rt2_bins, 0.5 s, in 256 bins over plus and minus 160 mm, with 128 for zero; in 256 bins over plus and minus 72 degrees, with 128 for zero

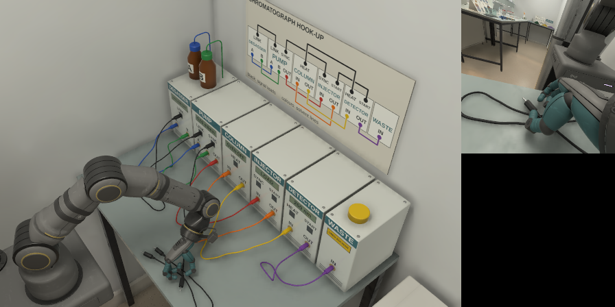R 341 -187 15, -15 -45 -88, -95 32 0, 12, tips 14 22 91, 14 56 91, 5 37 62. Base. Camera 20 -854 1163, 44 59 -68, 79 -61 -1

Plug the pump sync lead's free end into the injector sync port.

0 124 123 117 128 128 119 217 128 128 128 128 128 128 128 128 128 128 128 128
